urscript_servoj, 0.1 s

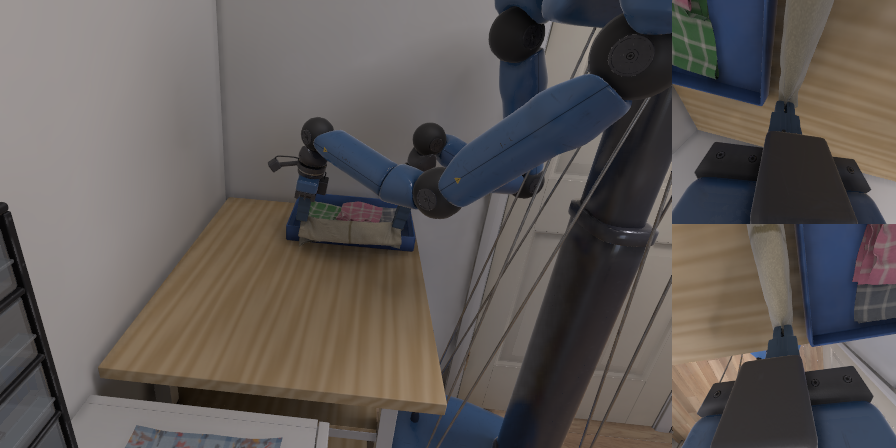R joints -18 -26 144 -6 -108 20, 287 -172 105, 19 -4 -98, -8 -100 3, 2. L joints -41 36 68 2 -93 -143, 530 -189 104, 13 -16 -98, 9 99 -15, 2. Torso joints 738. Base. Camera 480 828 583, -3 -90 -44, -100 0 6
servoj([-0.3097, -0.4518, 2.5061, -0.1010, -1.8847, 0.3468]) # right
rq_move(249) # right
servoj([-0.7225, 0.6271, 1.1937, 0.0299, -1.6158, -2.4951]) # left
rq_move(250) # left
set_torso([0.738])
set_base([0.000, 0.000, 0.0000])

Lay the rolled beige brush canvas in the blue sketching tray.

servoj([-0.2791, -0.4641, 2.5087, -0.0953, -1.8721, 0.3203]) # right
rq_move(255) # right
servoj([-0.7305, 0.6349, 1.1787, 0.0280, -1.6081, -2.4885]) # left
rq_move(255) # left
